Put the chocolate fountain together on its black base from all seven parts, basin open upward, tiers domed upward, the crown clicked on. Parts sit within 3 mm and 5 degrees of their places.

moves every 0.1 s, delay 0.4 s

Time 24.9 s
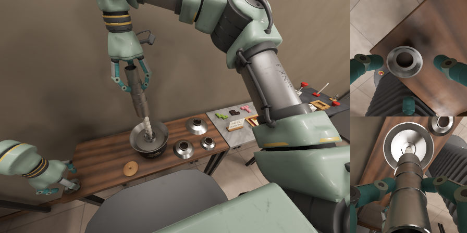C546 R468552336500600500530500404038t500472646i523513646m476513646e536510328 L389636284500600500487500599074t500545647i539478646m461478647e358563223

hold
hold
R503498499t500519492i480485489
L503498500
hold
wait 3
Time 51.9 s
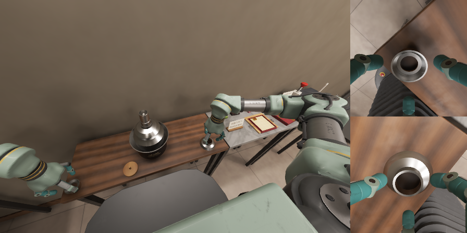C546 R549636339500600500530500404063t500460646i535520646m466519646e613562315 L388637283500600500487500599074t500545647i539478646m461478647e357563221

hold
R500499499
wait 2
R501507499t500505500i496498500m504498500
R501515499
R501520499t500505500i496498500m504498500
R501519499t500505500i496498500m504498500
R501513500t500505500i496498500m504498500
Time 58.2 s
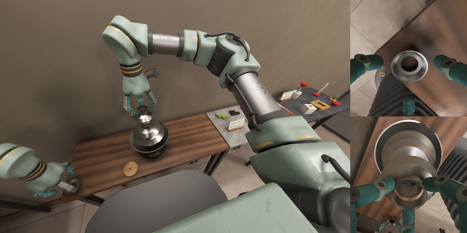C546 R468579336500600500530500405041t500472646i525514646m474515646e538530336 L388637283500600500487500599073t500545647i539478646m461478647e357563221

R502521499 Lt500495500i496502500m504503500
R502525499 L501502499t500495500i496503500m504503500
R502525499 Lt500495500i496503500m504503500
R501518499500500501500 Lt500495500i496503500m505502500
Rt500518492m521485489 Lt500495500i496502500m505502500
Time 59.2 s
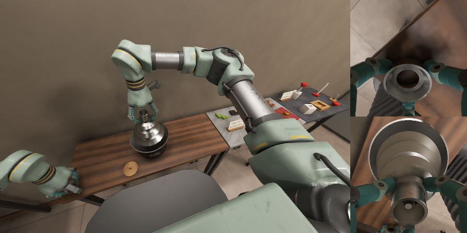C546 R468591336500600500530500405041t500472646i525514646m474514646e539538338 L388647283500600500487500599046t500529647i528484646m473484647e358567223

Lt500481492i477513489m524514488
hold
R502499499
Rt500509497i489494496m511492496 L502492499m522514489
R502498499t500501500i499500500m501500500 L502481499i477512490
R501492499t500499500i501501500m499501500 L504464501
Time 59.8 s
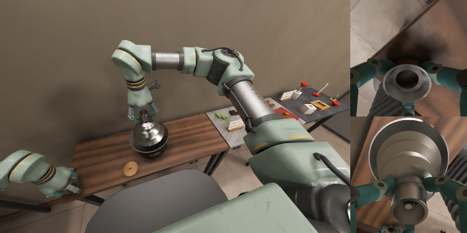C546 R468591336499600500530500405041t500472646i525514646m474514646e539538338 L388647283500600500487500599041t500527646i526485646m475485646e358567223

R501483499t500498500i502501500m498501500 L509447503
R502468499t500496500i503501500m497501500 L516436507
R505453500t500493500i506503500m495503500e498472494 L525433510
R514445501 L533436514
R528446504 L541440518
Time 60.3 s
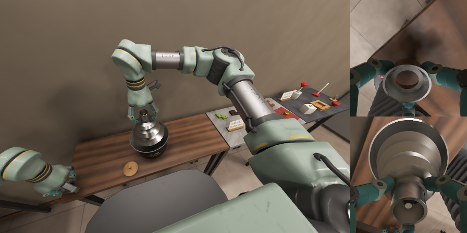C546 R468590336499600500530500404045t500470647i526516646m473516647e539538338 L389640283500600500487500599041t500526646i526485646m474485646e358565222

R544458507t500498500e519478497 L548446521e509480553
R557474509e551484497 L554451524
R565488510e558494498 L557457525
R570497511500500500500 L559460527m523512489
R570501510 L560463528
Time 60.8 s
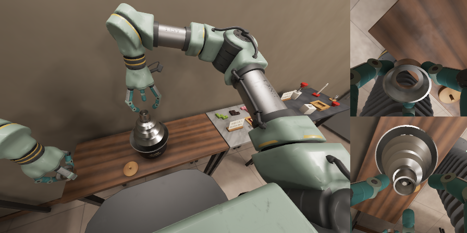C546 R473572337499600500530500404058t500463647i532519646m468518647e542527336 L400615289500600500487500599041t500526646i526485646m474485646e358558230

R570503510 L559465530
R569504510 L557465533
R568504510 L555465536
R561503509 L553465539
R549502507 L552464541
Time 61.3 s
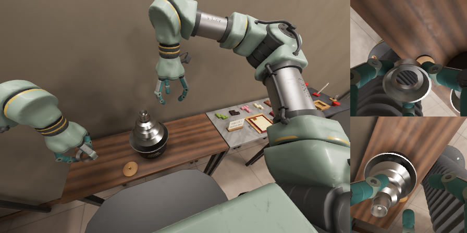C546 R499568342499600500530501405059t500462647i532519646m467519647e565524334 L423598300499600500487500599041t500526646i526485646m475485646e366549256

R534501504 L550465543
L550467544
L549473544
L548480544e558486534
L541491537
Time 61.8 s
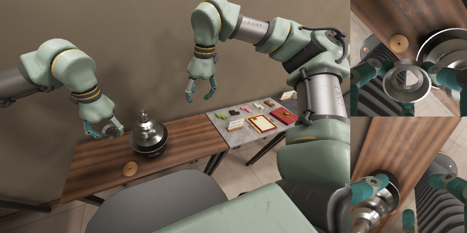C546 R524570346499600500530500405059t500462647i532519646m467519647e589526327 L445584315499600500487500599041t500526646i526485646m475485646e383539280

L530505527
L518511515
L507510506
hold
hold
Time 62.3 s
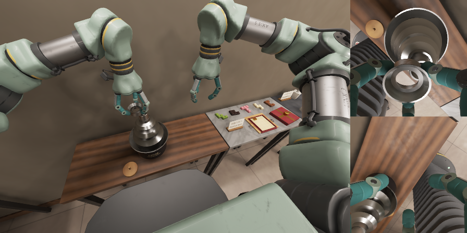C546 R527570346500600500530500405059t500462647i532519646m467519647e592526325 L464575333499600499487501599041t500526646i526485646m475485646e406531294

hold
R500499499
hold
R500499499
R499499498 L499499498
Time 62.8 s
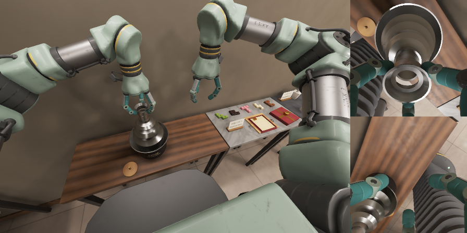C546 R527570346500600500530500405059t500462647i532519646m467519647e592526326 L468579336499600500487500599041t500526646i526485646m475485646e411533297

R498499498 L498499498
hold
L498499498
hold
hold
R499498498
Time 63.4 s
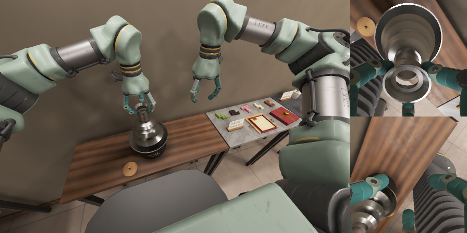C546 R527570346500600500530500405059t500462647i532519646m467519647e592526325 L468579336500600500487500599041t500526646i526485646m475485646e410533297

Lt500480491i474514486m527515486
L499500498t500469483i462521474m539522473
L499501498t500465479i457524467m543524467
L499504499m543525466
L499507499i457524467
L499510499
L499511498
L499511498
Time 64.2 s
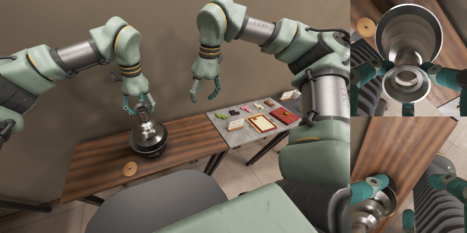C546 R526570346500600500530500405059t500462647i532519646m467519647e592526326 L467579336500600500487500599040t500525645i526485646m475485646e410533297

L499511498
L500512498
L500515498
L499515498
hold
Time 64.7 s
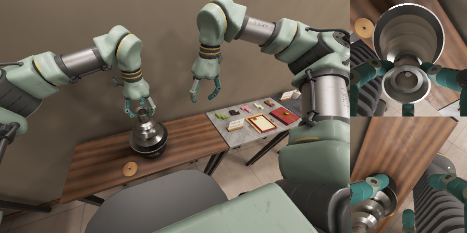C546 R526570346500600500530500405059t500462647i532519646m467519647e592526326 L467583336500600500487500599040t500525645i525485645m475485646e410536297

L499509498
L499503498
R499499500 L499497498
L499492498
L499492498
